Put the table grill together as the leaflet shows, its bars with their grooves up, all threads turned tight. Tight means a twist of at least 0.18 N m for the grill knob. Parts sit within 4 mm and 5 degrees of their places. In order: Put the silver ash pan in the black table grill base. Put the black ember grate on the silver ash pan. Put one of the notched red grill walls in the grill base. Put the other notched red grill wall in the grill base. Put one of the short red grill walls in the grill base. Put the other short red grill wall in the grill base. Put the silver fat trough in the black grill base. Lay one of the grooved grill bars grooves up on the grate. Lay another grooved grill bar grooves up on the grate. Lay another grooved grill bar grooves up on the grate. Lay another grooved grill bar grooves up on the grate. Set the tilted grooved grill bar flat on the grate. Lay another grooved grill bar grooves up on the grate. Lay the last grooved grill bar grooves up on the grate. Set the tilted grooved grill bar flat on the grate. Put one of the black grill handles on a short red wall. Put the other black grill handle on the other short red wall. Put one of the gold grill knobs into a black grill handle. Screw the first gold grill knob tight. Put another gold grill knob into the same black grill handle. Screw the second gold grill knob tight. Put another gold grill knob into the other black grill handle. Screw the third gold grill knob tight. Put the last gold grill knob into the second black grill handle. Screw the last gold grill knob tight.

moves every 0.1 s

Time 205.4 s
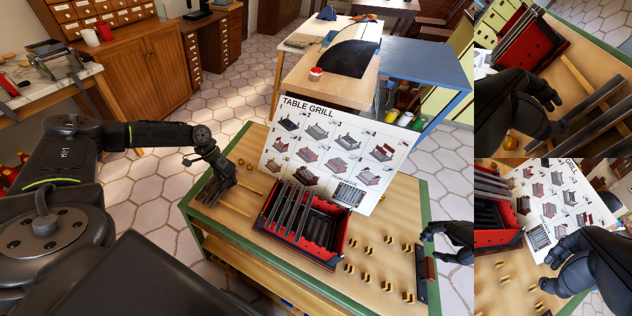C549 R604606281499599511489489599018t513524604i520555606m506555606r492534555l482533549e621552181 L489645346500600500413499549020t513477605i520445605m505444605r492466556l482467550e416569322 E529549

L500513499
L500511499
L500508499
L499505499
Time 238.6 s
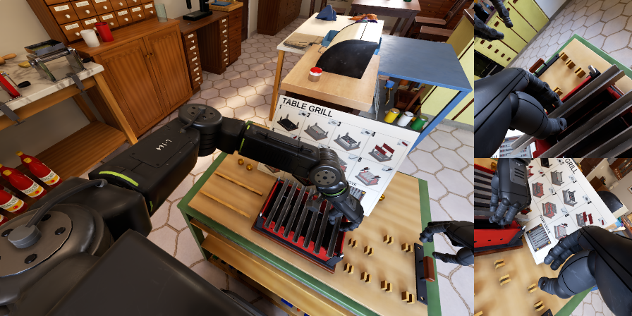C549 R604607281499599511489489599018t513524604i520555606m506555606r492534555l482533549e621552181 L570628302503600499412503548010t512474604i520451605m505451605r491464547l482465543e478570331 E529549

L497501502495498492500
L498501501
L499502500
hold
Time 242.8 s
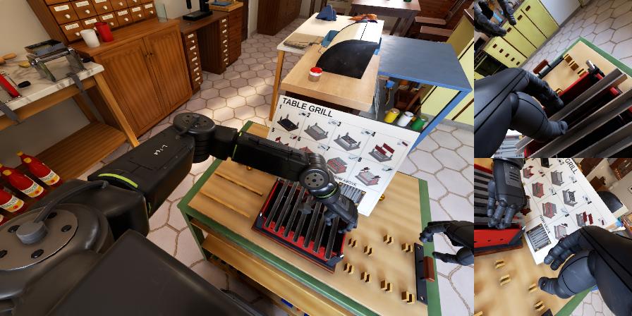C549 R604607281499599511489489599018t513524604i520555606m506555606r492534555l482533549e621552181 L569631303510599494412511546018t511478604i520448606m505446605r491464547l482465543e474575331 E529549

L499499499
hold
hold
Lt500502501 E498500
Lt500502500 E483503
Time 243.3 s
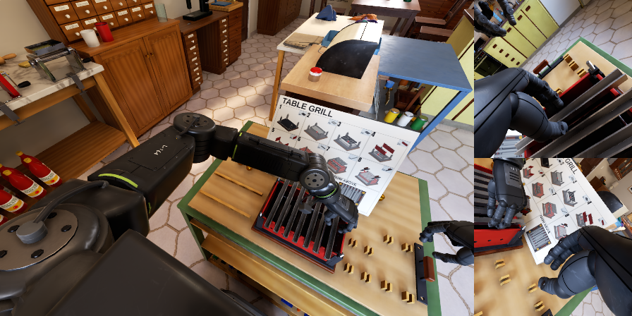C549 R604607281499599511489489599018t513524604i520555606m506555606r492534555l482533549e621552182 L570631303510599494412511545018t511479605i520448606m505447605r491464547l482465543e474575331 E529549

Lt501501500 E455509
E421515
E390521
Lt501500500 E369525
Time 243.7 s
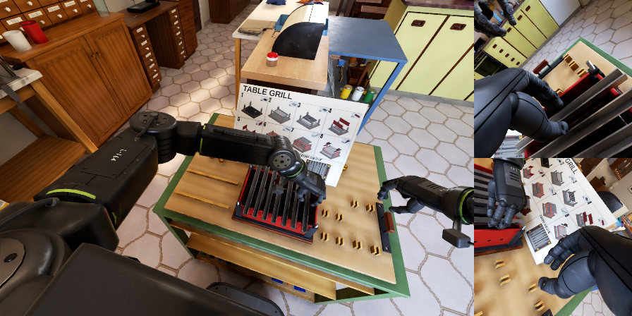C552 R587606307496599510464489593018t513524604i520555606m506555606r492534555l482533549e629551215 L548630319511599497403511521018t512479605i520448606m505447605r491464547l482465543e449574321 E514552

E362527
E370525
Lt500499500 E393521
E427514
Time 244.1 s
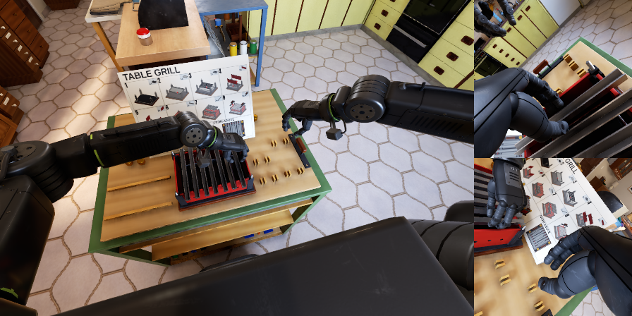C559 R534604342491599507421489560018t513524604i520555606m506555606r492534555l482533549e618549286 L495628332511599503406511467018t512478605i520448606m505447605r491464547l482465543e409572282 E483558

hold
hold
Lt500498500i500498500m500499500r500502502l500501503
Lr500502505
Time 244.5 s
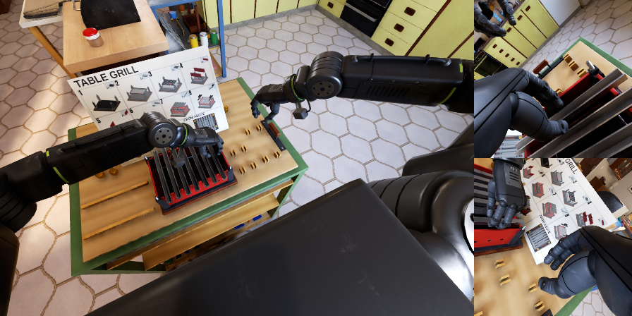C560 R519603346491599505413489548018t513524604i520555606m506555606r492534555l482533549e610548302 L481628331510599505412511454017t512477605i520448606m505447605r491465547l482465543e403571269 E475559

Lr500502505l501502503
Lr500500503l501501504
Rt500499500 Lr500500502
R502504502500496500500t500495500i500505500m500505500 L497489497r500500502
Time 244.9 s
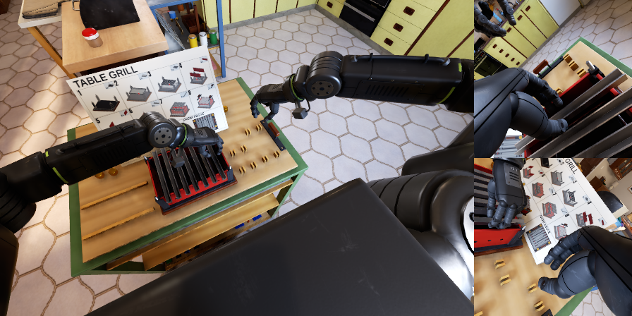C560 R518603346491599505413489548018t513524604i520555606m506555606r492534555l482533549e610548302 L481628331510599505412511454017t512476605i520446606m505446605r491466552l482467548e403571269 E475559

R506511507500490499500 L494474496500498500500e490482498
R511519512500483499500t500496500 L482465490500494500500r500500502l500500501
R513524515500479499500 L466467483500489500500
R515526517500477499500 L453475475500485500500l500500501
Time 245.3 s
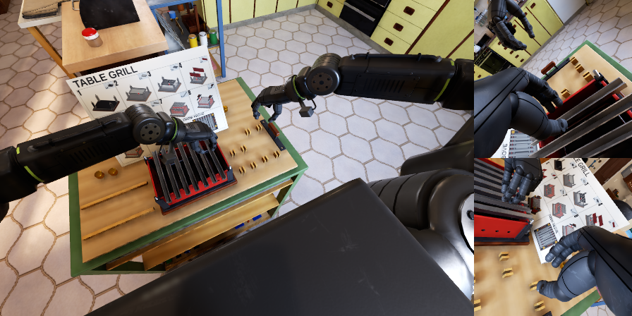C560 R521609350491600503406490533027t512520604i520560606m506559606r492534555l482533549e608548304 L476618328510599505415511449017t512476605i520446606m505446605r492467555l482467549e397565265 E475559

R515527517501477499500 L445482471499482500500
R515526518501477499500 L442487469499481500500
R515526518501476499500 L442489469499481500500
R515527518500476499500 L442490470499481500500e471489442
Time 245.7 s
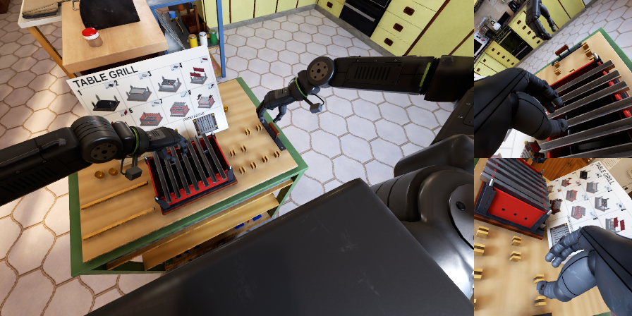C560 R527619357492600501400492505028t512519604i520560606m506560606r492534555l482533549e604549310 L456613318509599507428511431017t512476605i520446606m505446605r492466555l482467550e383561247 E475559

R515527518500476500500 L442490470499481500500e476488441
R515527518501476499500 L441490470499481500500e480486439
R515526517501476499500 L441490469500481501500
R514525516501477499500 L441490469499480501500
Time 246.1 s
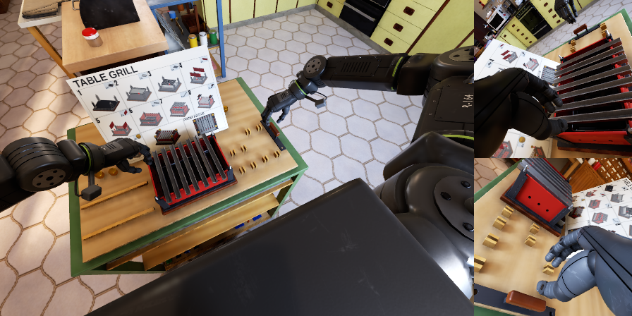C560 R533629363492600498403492476028t512519604i520560606m506560606r492534555l482533549e595553318 L436609308507599509446512417017t512476605i520446606m505446605r492466555l482467550e376556225 E475559

R513523515501479499500 L442490469499480501500
R509517511501485499500 L442490470499480500500
R505510506 L442490470500481501500
L444490471500482501500
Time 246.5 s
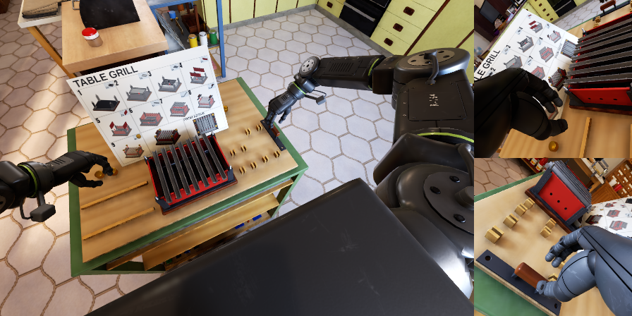C560 R536635368493600497410492457028t512519604i520560606m506560606r492534555l482533549e587558324 L416605297504599510468511406017t512476605i520446606m505446605r492466555l482467550e375553204 E475559

L450491473499484501500
L463493480499488500500
L480497489499493500500
hold
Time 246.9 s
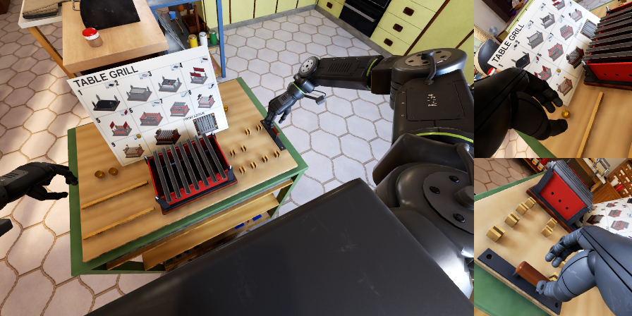C560 R537636368494600497410493457028t512519604i520560606m506560606r492534555l482533549e587558324 L402603290503599510483511402017t512476605i520446606m505446605r492466555l482467550e378551192 E475559

hold
L500499499
hold
hold
